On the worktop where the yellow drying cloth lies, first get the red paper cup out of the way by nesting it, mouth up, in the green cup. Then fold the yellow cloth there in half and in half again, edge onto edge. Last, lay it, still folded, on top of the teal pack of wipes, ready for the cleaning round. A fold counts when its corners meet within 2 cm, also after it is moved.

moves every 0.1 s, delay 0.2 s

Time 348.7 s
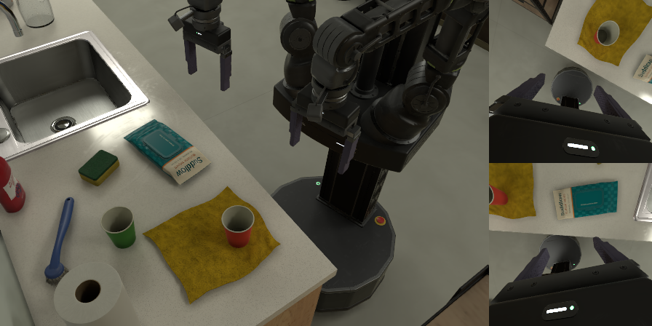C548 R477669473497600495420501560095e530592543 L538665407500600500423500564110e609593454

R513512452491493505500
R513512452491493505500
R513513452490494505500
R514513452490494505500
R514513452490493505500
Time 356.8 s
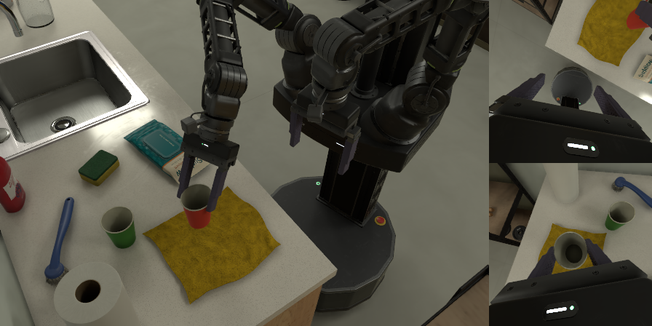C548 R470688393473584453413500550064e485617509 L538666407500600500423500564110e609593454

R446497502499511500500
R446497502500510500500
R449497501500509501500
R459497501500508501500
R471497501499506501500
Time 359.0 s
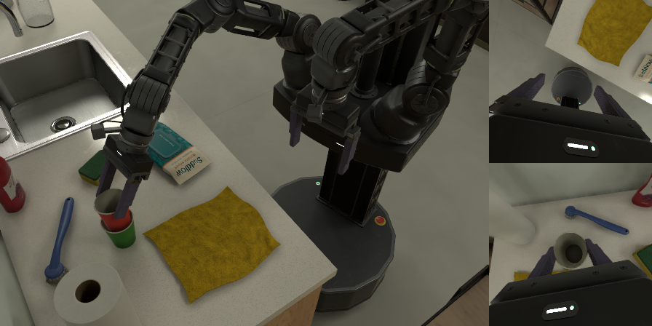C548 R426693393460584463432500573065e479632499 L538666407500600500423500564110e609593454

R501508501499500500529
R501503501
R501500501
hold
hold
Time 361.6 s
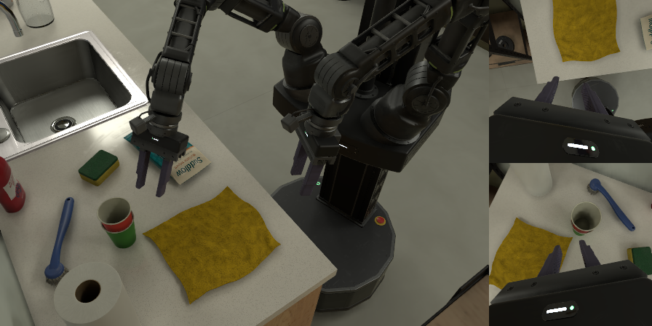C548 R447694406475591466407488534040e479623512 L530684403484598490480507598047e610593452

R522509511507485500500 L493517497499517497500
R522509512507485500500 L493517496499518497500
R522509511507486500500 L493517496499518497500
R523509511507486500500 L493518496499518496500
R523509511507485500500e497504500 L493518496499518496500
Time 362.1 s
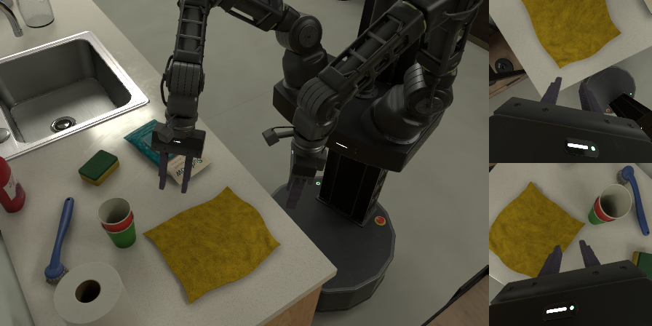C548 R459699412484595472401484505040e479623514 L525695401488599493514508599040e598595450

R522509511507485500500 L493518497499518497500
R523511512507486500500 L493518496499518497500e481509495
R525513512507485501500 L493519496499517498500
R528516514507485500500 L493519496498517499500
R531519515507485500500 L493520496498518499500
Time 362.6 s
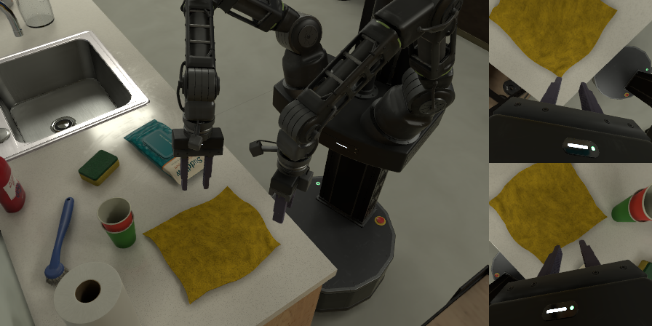C548 R471705418489598481404485476040e478623514 L521705398494600495547507588040e587600447

R532521515507485500500 L493520497499518500500
R531522514507486500500 L493519497499517501500
R526518512505488500500e497507493 L495516497499514501500
R519513509504491500500e497507495 L497511498499510500500
R511506506 L498506500500505500500
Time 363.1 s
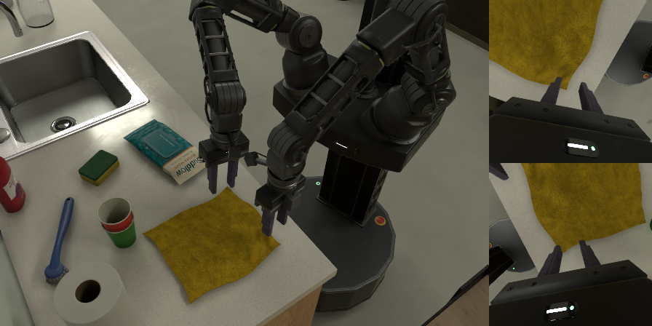C548 R487716426493599492415489448040e478624512 L516717396494600495574508567040e580605442

R504502503501499500500 L500501500
hold
hold
hold
R501499500
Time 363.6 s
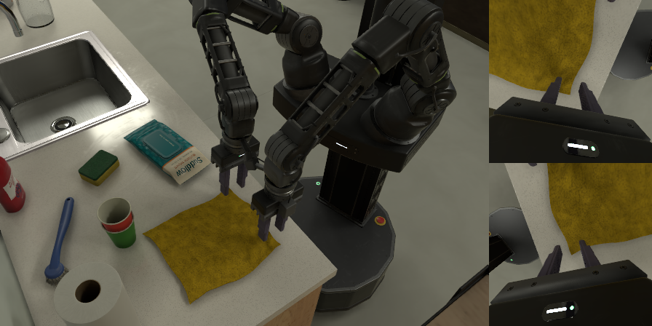C548 R492720428493600495420491441040e478626511 L515720395493600495580508560040e579606440

hold
L502498501
hold
L501499501
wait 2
R500504501 L501504500
R500509501 L501509500
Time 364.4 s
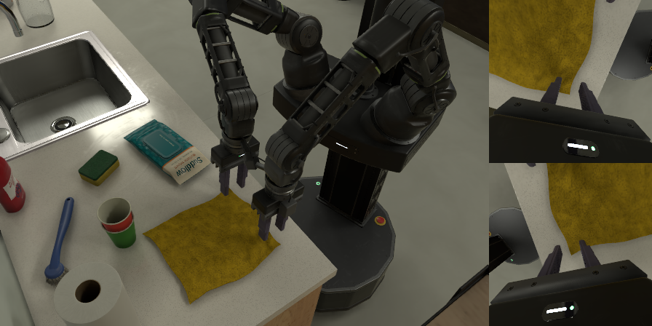C548 R492720428493600495420491441040e478626511 L515720395493600495580508560040e579606440

R501511500 L501511500
R501510500 L501510500
R501508500 L501508500
R501505500 L501506501
R501502500
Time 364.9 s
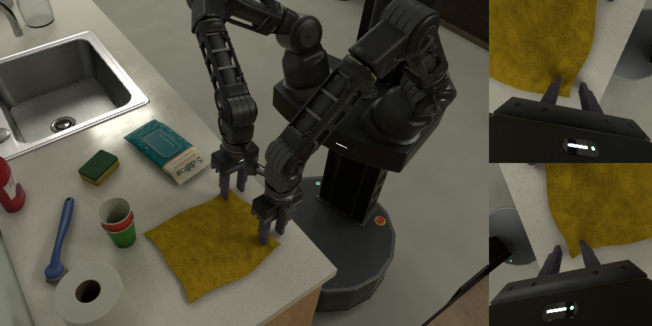C548 R492724428493600495420491441040e477628509 L515724395493600495580508560040e577608439

hold
hold
R500500501 L501501500
R500502501 L501502500
hold
R501500500
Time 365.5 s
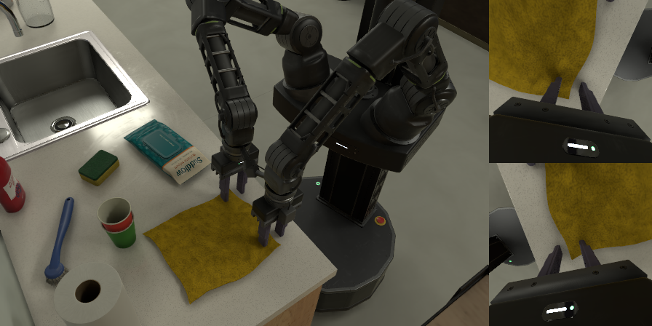C548 R491726428493600495420491441040e477628509 L516726395493600495580508560040e576608438

hold
hold
R501500500500500500460 L501502500499500501460
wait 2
L501502500500500500500
hold
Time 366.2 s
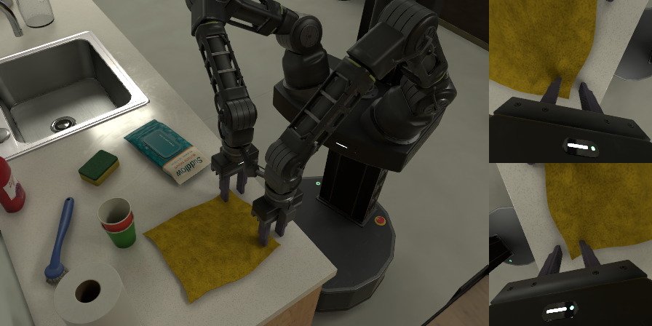C548 R492726428493600495420492441035e477629508 L516726395493600495580509560040e576608438

hold
hold
hold
hold
hold
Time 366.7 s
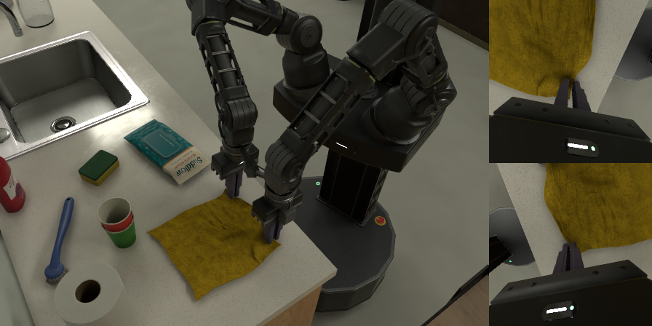C548 R492726428493600495420491441004e477628509 L516726395493600495580508560011e576609438

hold
hold
R502495502 L504496502
R505487504 L507488504
R512480509 L513480509501500499500
R519474514501500499500e505486512 L519474514501500499500
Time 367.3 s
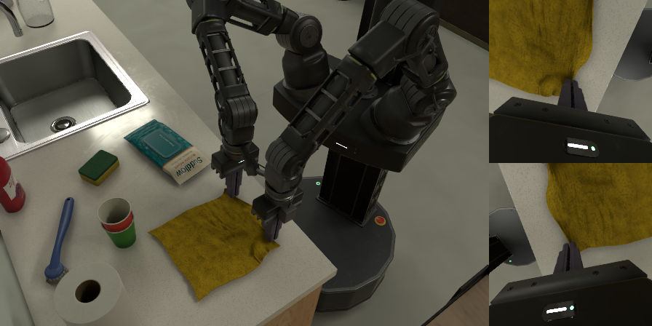C548 R492724428493600495420491441002e477628509 L516724395493600495580509560002e577608439

R526471520501500498500e507484515 L526470519501500498500
R530472522502500498500e510482515 L530471521501500498500
R527473519502500498500e513481513 L527473519502500498500
R519475514502500498500e516480510 L520475513502500497500
R503480502502500498500e510489504 L503480501501500498500
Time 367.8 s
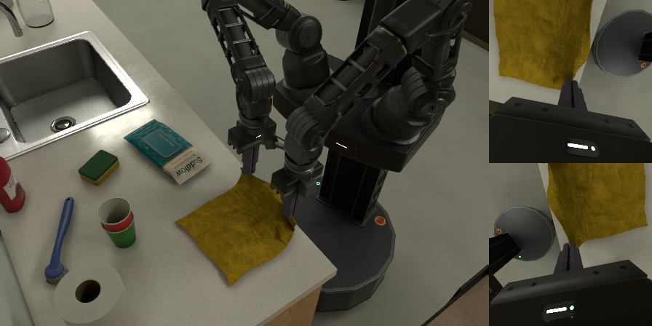C548 R504710437495600496420494440002e481619516 L528710404494600496580507560002e591599444

R487485490501500498500e504497496 L487485490
R473489481501500498500e504499489 L473489481
R467491477e505499485 L467491477
R471493480500500500500e505500485 L471494479499500501500
R479495486e503501488 L479495485
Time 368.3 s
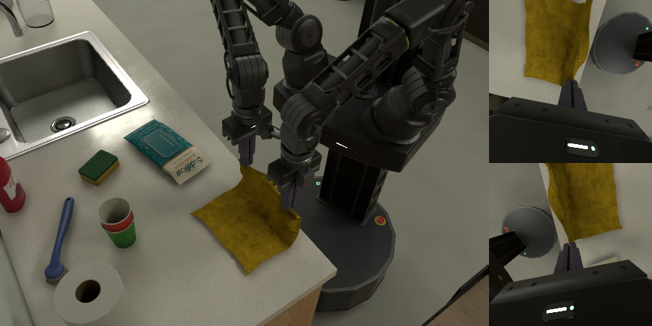C548 R499701433499600499420498440002e486613517 L522701400497600498580504560002e592599445

R489497493499500500500e502501494 L489496493
L498498498
hold
R501499501
hold
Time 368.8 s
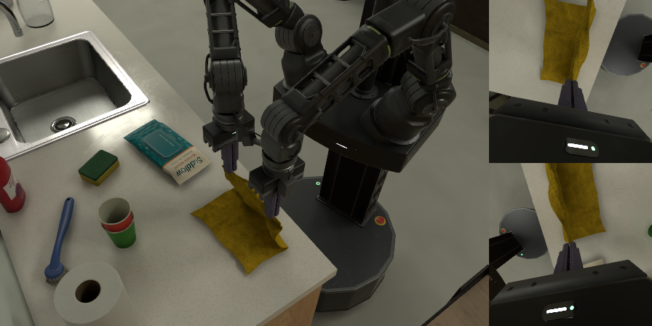C548 R491700428500600498420498440002e488614512 L515699395496600497580505560002e583603442

hold
hold
hold
hold
hold
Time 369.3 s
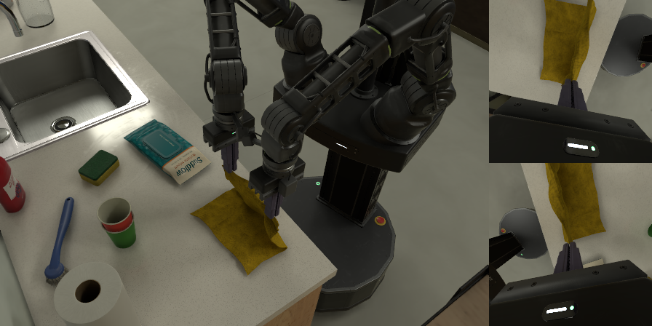C548 R491700428499600498420498440002e488614512 L515699395496600497580505560002e583603442

hold
hold
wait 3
R495505494 L496505495
R488511488500500499500 L491512490
R481517482499500498500 L486518485e478515493
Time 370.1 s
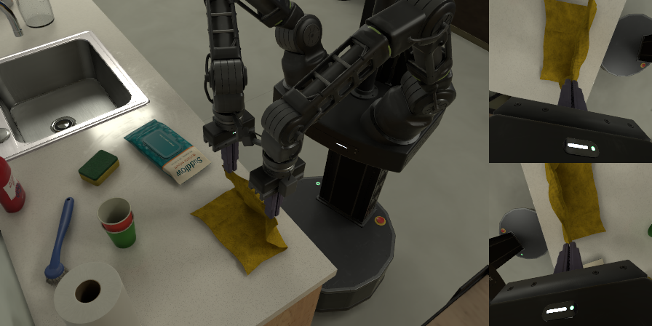C548 R491700428499600498420498440002e488614512 L515699395496600497580505560002e583603442

R477521478498500498500 L483521482
R477523478498500498500 L482522482499500500500
R479523480499500498500 L484523482
R482522484499500499500 L486522485
R486520487 L488521489
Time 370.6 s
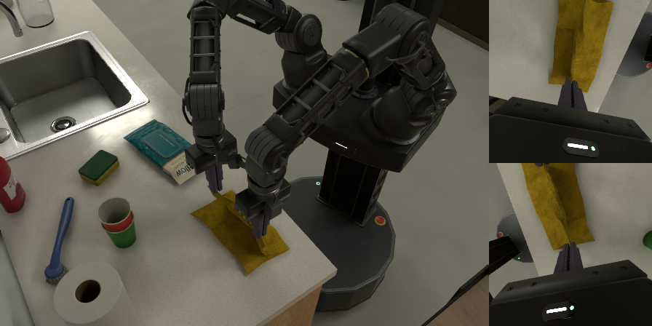C548 R481709417503600497420501440002e483624503 L507710386497600497580504560002e572612437

R488519490 L489519491
R490518492 L491518492
R492515494 L493515494
R494511496499500500516 L495511495499500501516
R498506498 L497505498
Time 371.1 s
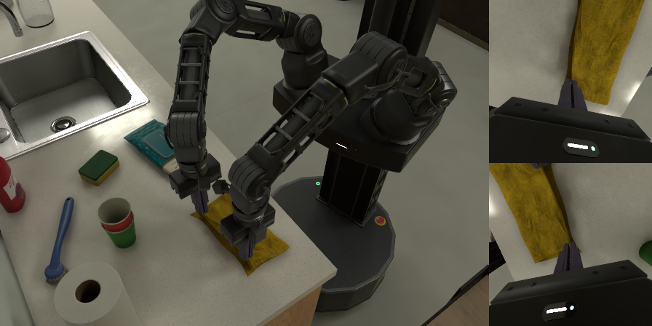C548 R473721410505600497420502440002e480634495 L500721379497600497580504560002e564623431

L500502500500500500500
hold
hold
R501499501
hold
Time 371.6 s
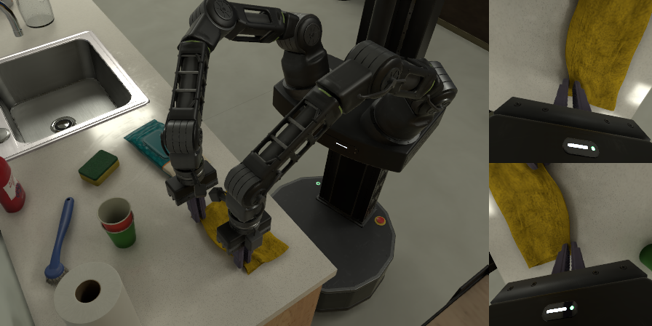C548 R471725409505600496420501440007e480636494 L498725378496600497580505560012e562626430

hold
hold
R500491501 L501492500
R500483503499501501534 L502485501499499501540
R499478509499504501500 L502481501499495502540
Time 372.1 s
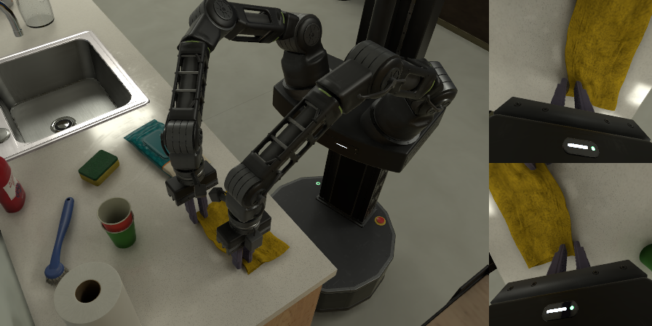C548 R471724409505600496420501440018e480636494 L498724378496600497580505560018e562626430

R496478517500508501500e498487517 L503482501500492501540
R493481524500511500500 L503488501501488501540
R491484529500514500500 L503493501502484501534
R491485532501516500500 L504495501502483501500
R492485533501517499500 L504496501501483501500
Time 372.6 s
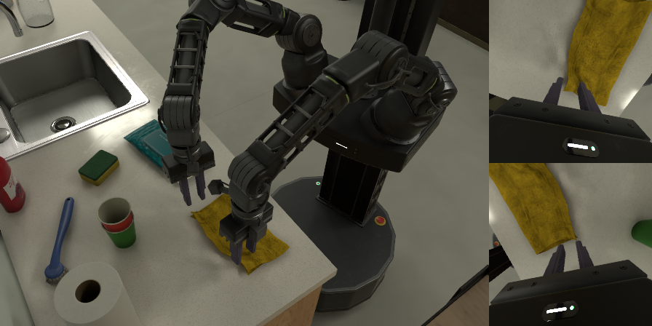C548 R468714417503600494412500452030e480629502 L499717378495600496570507571039e565622432

R491485533501516499500 L504497501502482501500
R491485533501516500500 L504497501502482501500e497500504
R491486533501516500500 L504496501502483501500
R491486534501516499500 L505496501502483500500
R491486533501517499500 L505497501501483500500
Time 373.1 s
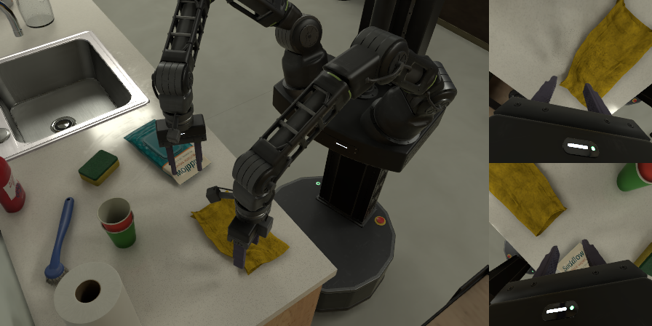C548 R462706435501600494402500481052e482617517 L501715378494600498542505591060e565620434

R491487533501517500500 L504497501501483501500
R491488533501516500500 L504497501502482501500
R491490533501516500500 L504499501502482501500
R491494533501516500500 L504500501502483500500
R491496533501516500500 L505500500503483500500
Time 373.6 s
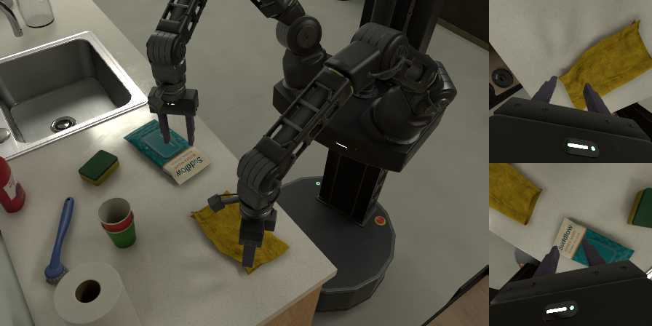C548 R456699453500600495401500513052e489608530 L502714379494600499509502600060e565619435

R491496533501516499500 L504501501503483500500
R490496533501516499500 L504502501502483500500
R490497533501516500500 L504502501502483500500
R491497533501516500500 L505501501503482500500
R492497533501516500500 L505501501503482500500
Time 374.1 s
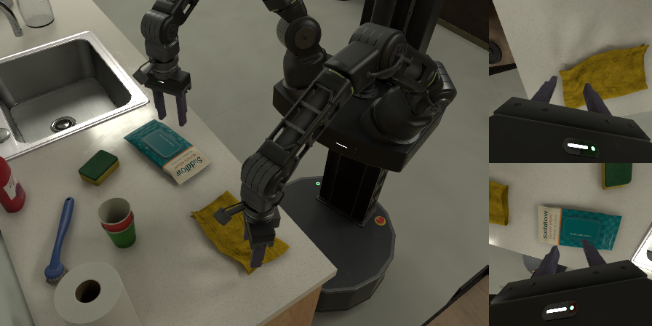C548 R450697471499600496410501543052e497603538 L504715379494600501477497597060e565619436

R491497532501517500500 L505502500502483500500e497501503
R491497532501516500500 L504502500502483500500e497501504
R491497531501515500500 L504501501502484501500e498501502
R493497525501512500500 L503500501502487501500
R496497519501509500500 L503500500501490500500
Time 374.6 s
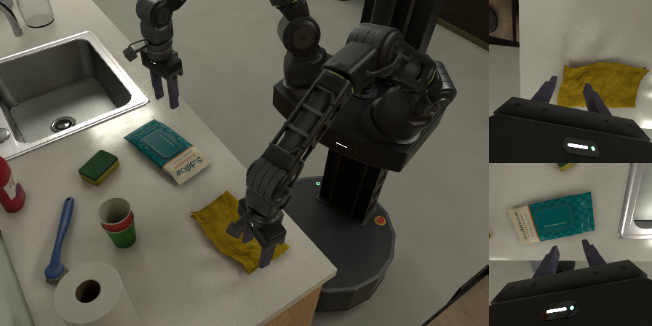C548 R444696488498600498427500568052e504599543 L506716379493600504446493584060e564619437

R498497510501505500500 L502500500501495500500
hold
L502500500500500500500
hold
hold
